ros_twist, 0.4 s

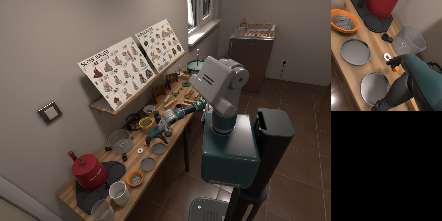R 404 -213 834, -3 0 -100, 97 25 -3, 96, tips 15 -12 123, 23 106 124, 6 106 125, -10 40 66, -21 38 60. Base. Camera 94 417 1661, 26 -73 -63, -96 -24 -12

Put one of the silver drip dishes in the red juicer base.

twist: {linear: {x: -0.001, y: -0.003, z: -0.018}, angular: {x: -0.01, y: -0.03, z: 0.01}}
gripper: {position: 0.096}
thumb: {thumb_x: 0.000, thumb_y: 0.000, thumb_z: 0.000}
index: {index_x: 0.000, index_y: 0.000, index_z: 0.000}
middle: {middle_x: 0.000, middle_y: 0.000, middle_z: 0.000}
ring: {ring_x: 0.000, ring_y: 0.000, ring_z: 0.000}
little: {little_x: 0.000, little_y: 0.000, little_z: 0.000}
cmd_vel: {linear: {x: 0.000, y: 0.000}, angular: {z: 0.000}}
